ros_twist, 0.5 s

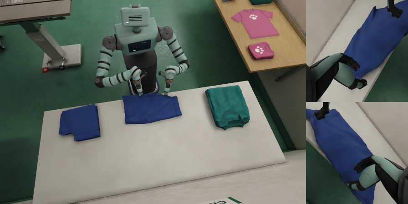R 461 -82 88, -21 2 -98, 97 -8 -21, 35, tips 13 16 104, 17 63 105, 4 63 105. L 510 124 88, -19 7 -98, -92 34 21, 37, tips 12 -14 104, 17 -64 105, 3 -64 105. Base. Camera 997 -114 1147, -36 9 -93, 26 97 0

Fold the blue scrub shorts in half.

right_twist: {linear: {x: -0.025, y: 0.034, z: -0.001}, angular: {x: 0.06, y: -0.06, z: 0.44}}
right_gripper: {position: 0.050}
right_thumb: {thumb_x: 0.000, thumb_y: -0.010, thumb_z: 0.000}
right_index: {index_x: 0.000, index_y: 0.010, index_z: 0.000}
right_middle: {middle_x: 0.000, middle_y: 0.010, middle_z: 0.000}
left_twist: {linear: {x: 0.009, y: -0.002, z: 0.000}, angular: {x: -0.08, y: -0.05, z: -0.37}}
left_gripper: {position: 0.050}
left_thumb: {thumb_x: 0.000, thumb_y: 0.007, thumb_z: 0.000}
left_index: {index_x: 0.000, index_y: -0.009, index_z: 0.000}
left_middle: {middle_x: 0.000, middle_y: -0.009, middle_z: 0.000}
cmd_vel: {linear: {x: 0.000, y: 0.000}, angular: {z: 0.000}}
